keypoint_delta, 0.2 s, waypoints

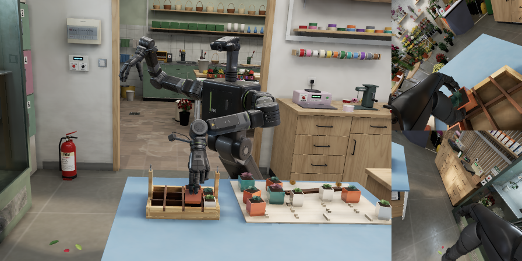R -340 247 1997, 0 100 0, -71 0 -71, 96, tips 15 -12 123, 21 106 124, 4 106 125, -13 107 122, -28 104 102. L 19 545 1226, 0 100 0, -5 0 100, 40, tips 15 -18 124, 24 -73 125, 6 -73 125, -10 -41 58, -22 -42 52. Base. Camera 657, 1 26 97, 100 -5 0

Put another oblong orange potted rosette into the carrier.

R500500500 L501504499501499485500499515t501492499i499504500m500504499r500500500l501501501 B500500500
